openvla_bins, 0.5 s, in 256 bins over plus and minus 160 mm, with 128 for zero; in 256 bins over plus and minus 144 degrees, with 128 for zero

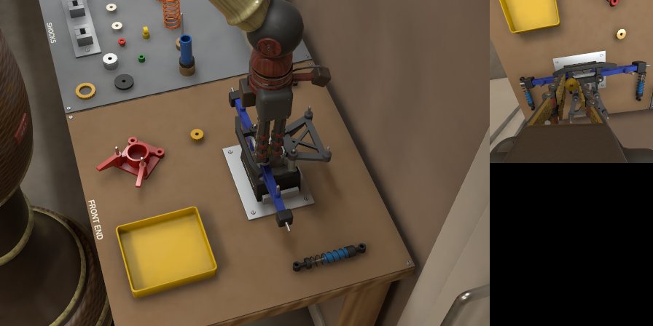R 36 -31 1301, -3 58 82, -20 -80 56, 23. Camera 1191, 2 -58 -82

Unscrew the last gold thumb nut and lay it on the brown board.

128 128 128 128 122 119 24
